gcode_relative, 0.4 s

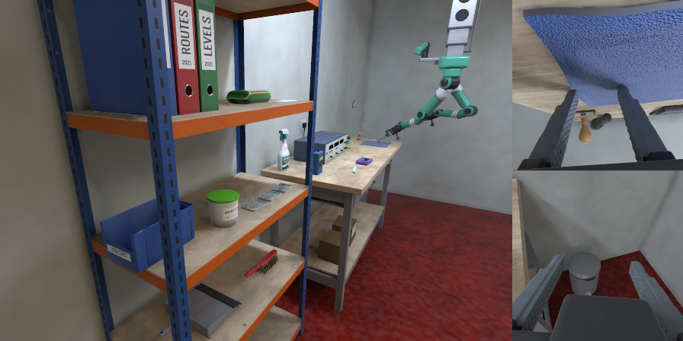R 220 -305 1072, 79 -38 -48, -43 -90 0, 80. L 476 -49 917, 75 -4 -66, 5 100 0, 48. Base. Camera 51 2845 1457, 50 -81 -30, -85 -53 0

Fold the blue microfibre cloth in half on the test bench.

T2 G91 G1 X0.1 Y4.3 Z-1.5 A-0.3 B0.2 C0.0 S38.0
